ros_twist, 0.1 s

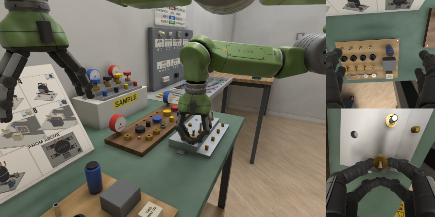R 384 4 31, 0 0 -100, -94 -35 0, 18, tips 18 -17 146, 18 17 146, -18 5 141, -18 -5 142. L 529 324 213, 0 0 -100, 0 -100 0, 126, tips 18 74 147, 18 -74 147, -18 -74 147, -18 74 147. Base. Camera 156 473 323, 55 -76 -35, -81 -59 0

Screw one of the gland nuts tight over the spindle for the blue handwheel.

right_twist: {linear: {x: 0.034, y: 0.002, z: 0.002}, angular: {x: 0.00, y: -0.01, z: -2.03}}
right_gripper: {position: 0.003}
right_thumb: {thumb_x: 0.000, thumb_y: 0.000, thumb_z: 0.000}
right_index: {index_x: 0.000, index_y: 0.000, index_z: 0.000}
right_middle: {middle_x: 0.000, middle_y: 0.000, middle_z: 0.000}
right_ring: {ring_x: 0.000, ring_y: 0.000, ring_z: 0.000}
left_twist: {linear: {x: 0.000, y: 0.000, z: 0.000}, angular: {x: 0.00, y: 0.00, z: 0.00}}
left_gripper: {position: 0.126}
left_thumb: {thumb_x: 0.000, thumb_y: 0.000, thumb_z: 0.000}
left_index: {index_x: 0.000, index_y: 0.000, index_z: 0.000}
left_middle: {middle_x: 0.000, middle_y: 0.000, middle_z: 0.000}
left_ring: {ring_x: 0.000, ring_y: 0.000, ring_z: 0.000}
cmd_vel: {linear: {x: 0.000, y: 0.000}, angular: {z: 0.00}}
